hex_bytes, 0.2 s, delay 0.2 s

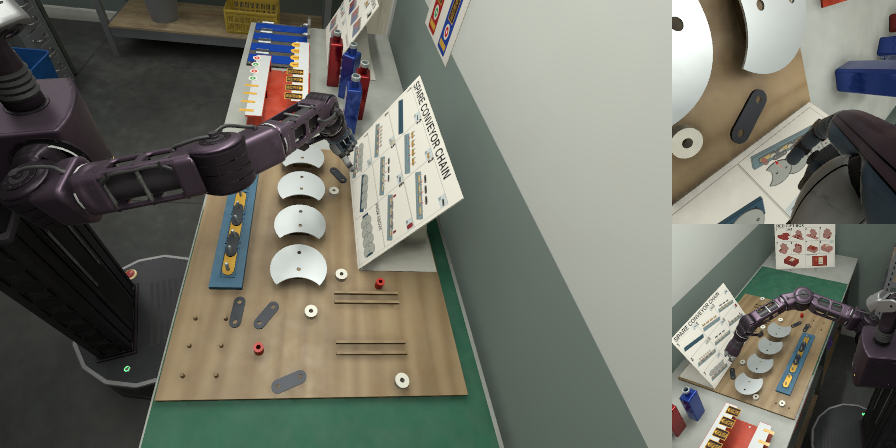R 98 599 672, 59 76 -27, -8 39 92, 40, tips 13 2 100, 13 74 98, 5 37 62, -8 34 56, -18 33 50. Base. Camera 1527, 8 78 61, 99 -11 0

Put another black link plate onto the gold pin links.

81C85E7F37E6908973AAD7F67E38117F68087F88008007F2800800800800800800800800800
